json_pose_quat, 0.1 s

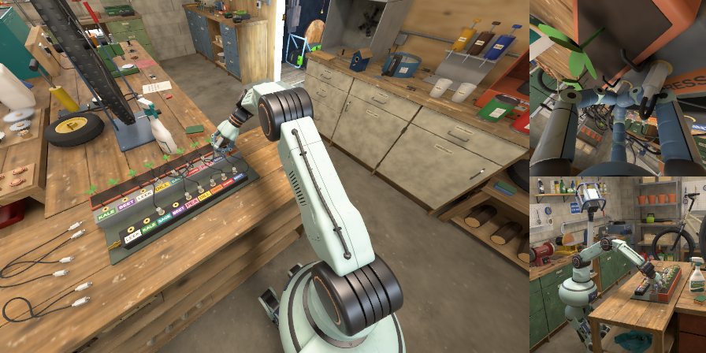R 631 -6 969, 12 67 -73, -98 -4 -20, 1, tips 0 -8 133, 6 4 129, -7 7 133. Base. Camera 32 165 1510, 50 -37 -78, -60 -80 0
{"arm": {"position": [0.631, -0.006, 0.969], "rotation": [0.315, -0.697, 0.615, 0.191], "gripper": 0.001, "thumb": [0.000, -0.008, 0.133], "index": [0.006, 0.004, 0.129], "middle": [-0.007, 0.007, 0.133]}, "base": [0.000, 0.000, 0.000]}

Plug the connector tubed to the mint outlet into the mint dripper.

{"arm": {"position": [0.632, -0.006, 0.965], "rotation": [0.314, -0.697, 0.616, 0.193], "gripper": 0.021, "thumb": [0.000, -0.021, 0.134], "index": [0.018, 0.010, 0.133], "middle": [-0.017, 0.010, 0.133]}}
